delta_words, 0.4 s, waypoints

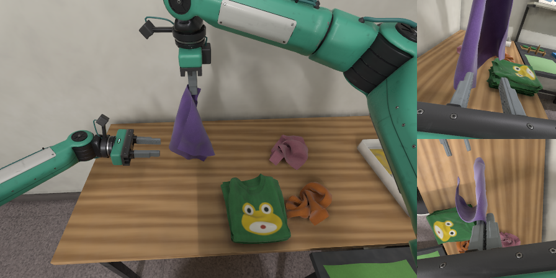R -40 284 458, 0 100 9, -5 -9 100, 2. L -163 466 415, 98 15 11, 11 -1 -99, 41. Base. Head -3 46. Camera 1433, 0 72 70, 100 0 0

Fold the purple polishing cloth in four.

R right 0 tipaway 0 close 1 L right 5 up 1 away 1 cw 1 tipright 3 B500500500
